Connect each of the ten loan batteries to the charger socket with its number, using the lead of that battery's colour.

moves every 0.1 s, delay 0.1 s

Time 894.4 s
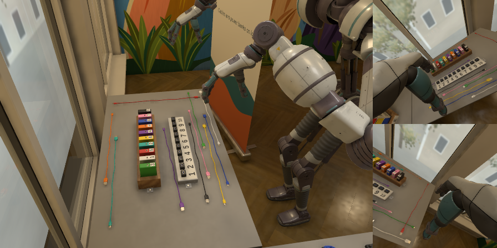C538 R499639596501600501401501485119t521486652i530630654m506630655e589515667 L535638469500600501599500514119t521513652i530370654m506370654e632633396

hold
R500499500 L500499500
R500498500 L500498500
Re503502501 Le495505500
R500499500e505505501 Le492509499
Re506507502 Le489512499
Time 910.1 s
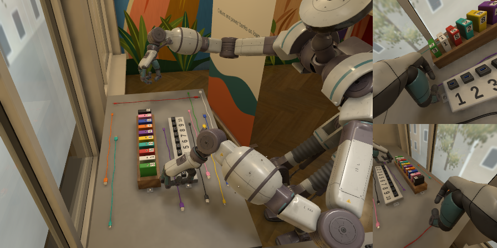C538 R456690580524592471429496430007t524538633i527575635m509554593e563669647 L492713427500600500598500521008t524464633i527424635m509446593e606684361

R497499497t500501500i500502500m500500499 L498512499t500498500i500499501
R498499497500500500500t500496502i499507502m500500501 L499509499i498494503
Lm500500501
Ri499504501 L500499500i500498500
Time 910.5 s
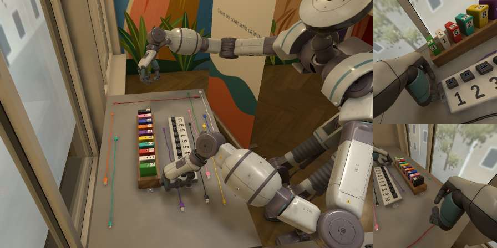C538 R455689578524592470428496431006t525539632i527577635m509554592e562669646 L492717426500600500598500521005t525460633i526424635m509446592e607685361

hold
hold
hold
hold
L500500499
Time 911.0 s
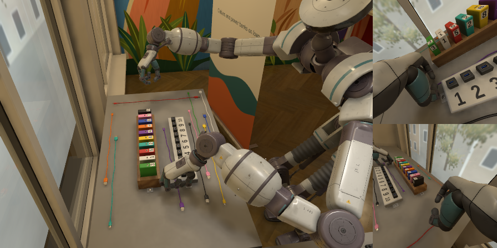C538 R455689579524592470428496430009t525537633i526579635m509554593e562669646 L492716426500600500598500521006t525460633i527423635m509446593e607685362

hold
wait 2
L500501500
L501503500e501497498
L501505500
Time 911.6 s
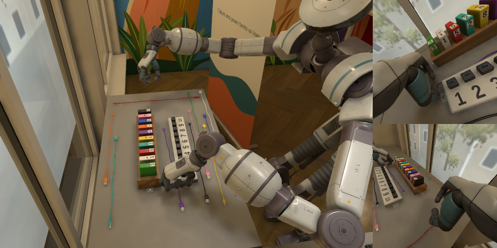C538 R455689579524592470428496430009t525537633i526579635m509554593e562669646 L492717426500600500598500521006t525460633i527423635m509446593e607685361

L501505500
L501507501
L500506501
L500506500
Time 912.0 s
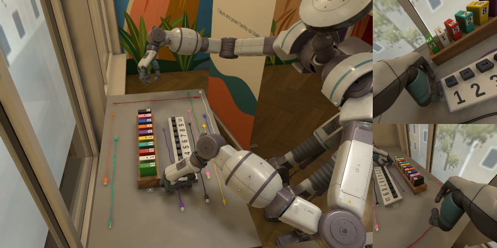C538 R455689579524592470428496431009t525537633i526579635m509554593e562669646 L492719426500600500598500521006t525460633i527423635m509446593e608685361

L500506500
L500507500
L500500500
Li499500502
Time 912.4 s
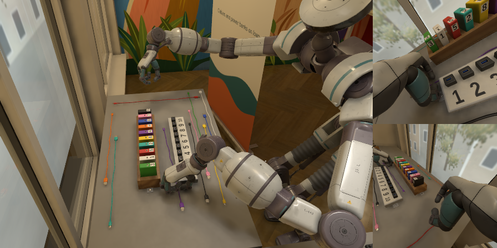C538 R455689579524592470428496430009t525537633i526579635m509554593e562669646 L492721426500600500598500521005t525460633i527423634m509446593e608686361

hold
hold
hold
hold
Lt500499501i500501500
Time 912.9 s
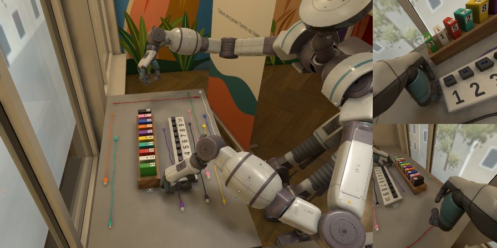C538 R455689579524592470428496431009t525537633i526579635m509554593e562669646 L492720426500600500598500521005t525460633i526424636m509446593e608685361

Lt500496501i501505500
Lt500495500
Li501505500
Lt499496500i500505500
Li500505500
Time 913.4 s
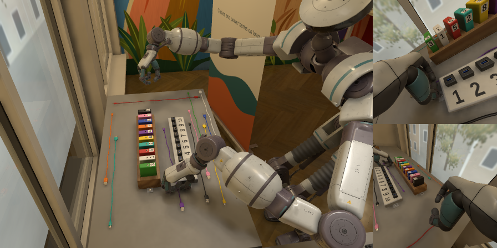C538 R455689579524592470428496430009t525537633i526579635m509554593e562669646 L492720426500600500598500521000t524455633i527430635m509446593e608685361

Lt500497500i500504500
Lt500496500i500503501
Lt500496500
L500501500t500496500i500503500
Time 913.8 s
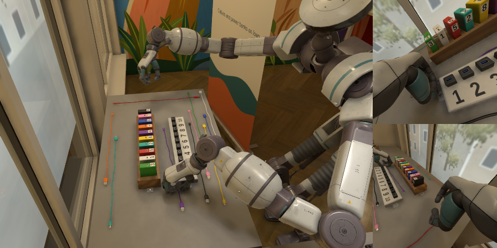C538 R455689579524592470428496430009t525537633i526579635m509554593e562669646 L492720426500600500598500521000t524452634i528434636m509446593e608685361

Lt500495500i501505499
Lt501495499
Lt500498498i500502499
Lt501495497i501505497m500500498
Lt501494496m500501496
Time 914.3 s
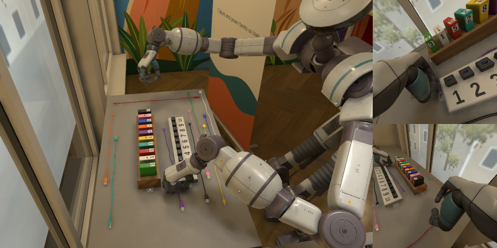C538 R455689579524592470428496431009t525537633i526579635m509554593e562669646 L492720426500600500598500521000t524451634i528434636m509446593e608685361

hold
Lm500500496
Lm500500496
Li501506497m500500496
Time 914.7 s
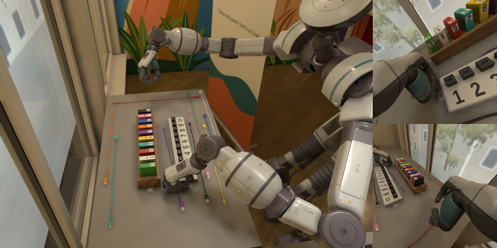C538 R455689579524592470428496430009t525537633i526579635m509554593e562669646 L492720426500600500598500521000t524451634i528435636m509446587e608685361

L500494500t501491495i501508495m500500496
L500482500t502489494i502510494m500500496
L500466500m500500496
L500456500m500500496
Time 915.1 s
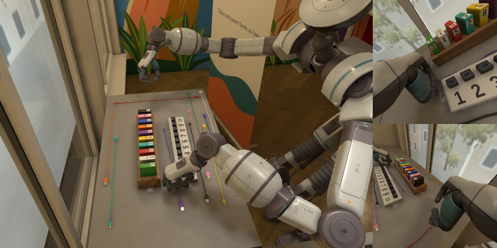C538 R455689578524592470428496430009t525537633i526579635m509554593e562669646 L492713426500600500598500521000t525451634i529435636m509446582e607683361

L499449502501501500500i501510494m500499497e485482497
L498448506501502500500e482481499
L494452517500504500500m500498499e474485506
L490461531500508499500
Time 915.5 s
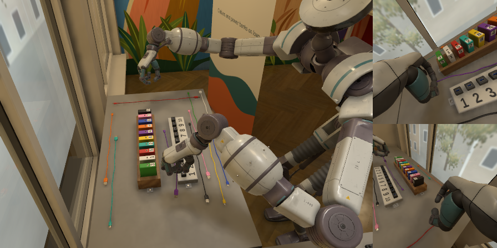C538 R455689578524592470428496430009t525537633i526579635m509554593e562669646 L491692429499600501598501518000t525451634i529435636m509445579e599676361

L486469541500510499500
L484472544500511500500
L484474545500512500500
L485474544500512500500
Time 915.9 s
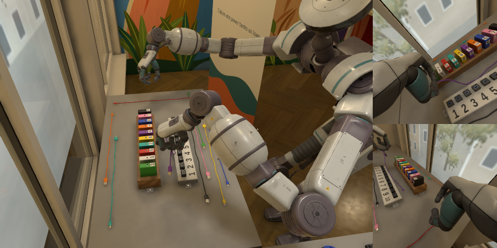C538 R455689579524592470428496430009t525537633i526579635m509554593e562669646 L485679447500600500600500502000t525451634i529435636m509444579e582674371

L485473545500512500500e464487526
L485473545500511500500e465485527
L485473545500511500500e467486528
L485475545501512500500e468487531
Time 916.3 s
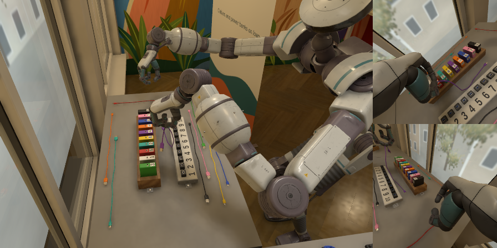C538 R455689579524592470428496430009t525537633i526579635m509554593e562669646 L478668466501600500599499485000t525451634i529435636m509444579e567668383

L485474545501512501500e470486531
L485474545501511501500e471484532
L485473545500511501500
L485473545500512500500
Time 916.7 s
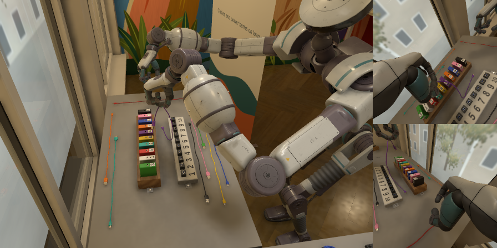C538 R455689578524592470428496430009t525537633i526579635m509554593e562669646 L472657485500600500595500469000t525451634i529435636m509444579e554661397

L486470542501512500500
L487466539501512501500
L489460532501512501500
L492454525500511501500
